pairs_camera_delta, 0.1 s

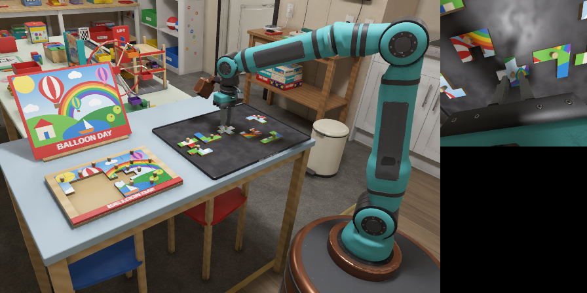R 25 -100 1341, -6 86 51, -77 28 -57, 22. Camera 1422, 6 -86 -50

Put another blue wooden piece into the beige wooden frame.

position x=-1 y=+4 z=+2 rotation rx=+0.0 ry=-0.1 rz=+0.0
